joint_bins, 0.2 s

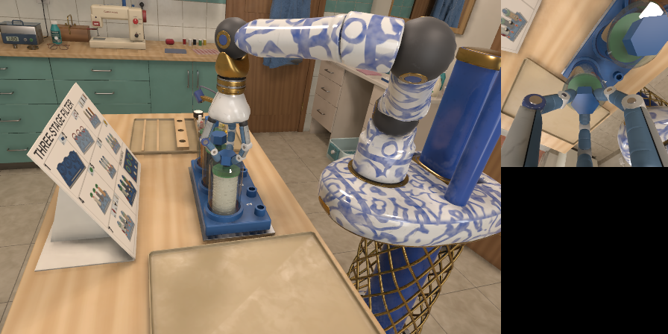R joints -57 57 -91 107 58 82 125, 483 -2 197, 0 1 -100, -99 -13 0, 30, tips 0 -22 145, 21 12 145, -19 11 145. Torso joints 592. Base. Camera 648 661 552, -28 -83 -49, -96 27 9

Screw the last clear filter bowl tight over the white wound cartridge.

128 127 129 128 127 128 125 28 128 115 136 145 138 141 112 138 141 128 128 128 128
